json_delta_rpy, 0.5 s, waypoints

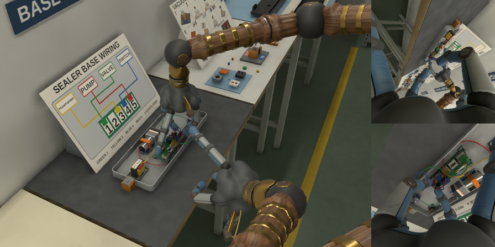R 795 -74 56, 0 0 -100, 100 3 0, 15, tips 0 -17 179, 146 0 158, 0 17 179, -146 0 157. L 593 137 112, 77 -35 -53, 41 91 0, 28, tips 0 24 163, 146 0 157, 0 -23 162, -146 0 158. Base. Camera 321 750 873, 37 -67 -64, -88 -48 -1

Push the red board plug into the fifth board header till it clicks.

{"right": {"position": {"x": -1.0, "y": 0.7, "z": 65.1}, "rotation": {"roll": 0.0, "pitch": -0.1, "yaw": 0.0}, "grip": 0.20, "thumb": {"thumb_x": 0.0, "thumb_y": -11.8, "thumb_z": 0.0}, "index": {"index_x": -0.1, "index_y": 0.0, "index_z": 0.1}, "middle": {"middle_x": 0.0, "middle_y": 11.8, "middle_z": 0.0}, "ring": {"ring_x": 0.2, "ring_y": 0.0, "ring_z": -0.1}}, "left": {"position": {"x": -0.1, "y": -0.1, "z": 0.0}, "rotation": {"roll": 0.1, "pitch": 0.0, "yaw": 0.0}, "thumb": {"thumb_x": 0.0, "thumb_y": 0.5, "thumb_z": -0.4}, "index": {"index_x": -0.2, "index_y": 0.0, "index_z": 0.1}, "middle": {"middle_x": 0.0, "middle_y": -0.1, "middle_z": -0.1}, "ring": {"ring_x": 0.0, "ring_y": 0.0, "ring_z": 0.1}}}
